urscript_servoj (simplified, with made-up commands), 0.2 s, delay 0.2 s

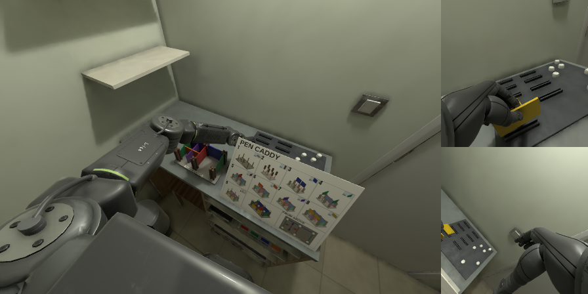R joints -22 134 45 93 111 -69 35, 526 -266 567, 0 0 -100, 100 0 0, 81, tips 13 -10 103, 18 89 104, 3 90 105, -11 90 102, -24 88 86. L joints 74 23 -111 59 100 -12 31, 650 59 82, -5 -49 -87, -99 16 -3, 0, tips 13 -34 105, 20 -46 105, 6 -45 106, -9 -34 53, -18 -33 48. Torso joints 931. Base. Head 23 49. Camera 127 30 678, 61 26 -75, 39 -92 0
right: servoj([-0.3822, 2.3456, 0.7912, 1.6291, 1.9443, -1.2017, 0.6155])
right: rq_move(0)
right: set_thumb([0.013, -0.010, 0.103])
right: set_index([0.018, 0.089, 0.104])
right: set_middle([0.003, 0.090, 0.105])
right: set_ring([-0.011, 0.090, 0.102])
right: set_little([-0.024, 0.088, 0.086])
left: servoj([1.2844, 0.4001, -1.9357, 1.0270, 1.7437, -0.2030, 0.5350])
left: rq_move(255)
left: set_thumb([0.013, -0.034, 0.105])
left: set_index([0.020, -0.046, 0.105])
left: set_middle([0.006, -0.045, 0.106])
left: set_ring([-0.009, -0.034, 0.053])
left: set_little([-0.018, -0.033, 0.048])
set_torso([0.931])
set_base([0.000, 0.000, 0.0000])
set_head([0.3996, 0.8504])

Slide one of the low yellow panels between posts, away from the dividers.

right: servoj([-0.3830, 2.3477, 0.7921, 1.6269, 1.9455, -1.2024, 0.6151])
left: servoj([1.5065, 0.5136, -1.9769, 1.2063, 1.7651, -0.3092, 0.6174])
left: set_thumb([0.015, -0.049, 0.099])
left: set_index([0.018, -0.039, 0.102])
left: set_middle([0.005, -0.036, 0.101])
left: set_ring([-0.008, -0.034, 0.050])
left: set_little([-0.018, -0.033, 0.045])
set_base([0.000, 0.000, 0.0001])
